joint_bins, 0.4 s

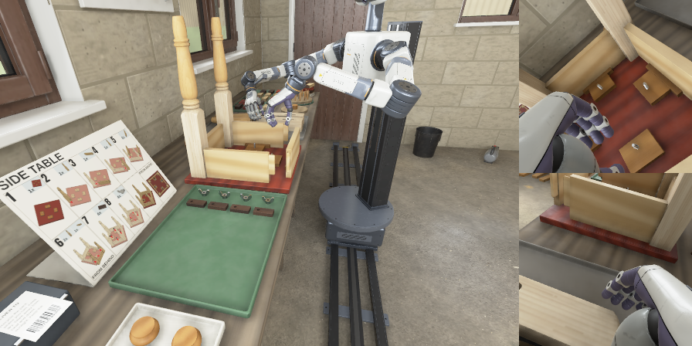R joints 61 44 -66 76 110 -71 -33, 554 -180 842, -38 19 -91, 47 88 -1, 65, tips 15 9 124, 21 89 126, 4 89 125, -13 90 121, -28 91 108. L joints 57 58 -44 97 77 -75 -1, 582 307 952, -7 1 -100, -86 51 6, 32, tips 15 -23 124, 21 -70 125, 4 -70 125, -12 -71 121, -28 -73 109. Torso joints 647. Base. Camera 871 1290 1284, -17 -86 -47, -98 22 -3

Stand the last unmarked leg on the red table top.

114 129 127 134 122 141 126 186 128 118 128 128 131 127 127 130 128 128 128 128 128 128 128 128 128 128 129 128 128 129 85 128 128 128 128 128 128 128 128 128 128 128 128 128 128 128 128 128 128 128
